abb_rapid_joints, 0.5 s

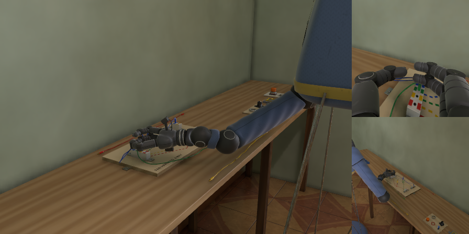R joints 22 28 -75 98 44 -22 117, 773 34 95, 93 33 -14, 33 -94 3, 13, tips 0 -19 159, 15 17 160, -15 17 160. Torso joints 899. Base. Camera -66 1033 604, 52 -80 -31, -84 -54 0
MoveAbsJ [22.4,28.3,-74.8,98.1,44.2,-21.5,117.3], vmax, fine, tool0;
g_MoveTo 13.0;
Set_thumb [0.0,-18.8,158.8];
Set_index [15.2,17.0,160.2];
Set_middle [-15.2,16.5,160.0];
Set_torso [899.4];
Set_base [0.0,0.0,0.0];

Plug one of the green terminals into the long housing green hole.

MoveAbsJ [22.0,28.0,-75.1,96.3,44.3,-20.2,118.2], vmax, fine, tool0;
g_MoveTo 13.3;
Set_thumb [0.0,-19.4,158.8];
Set_index [15.2,16.7,160.4];
Set_middle [-15.2,16.9,159.9];
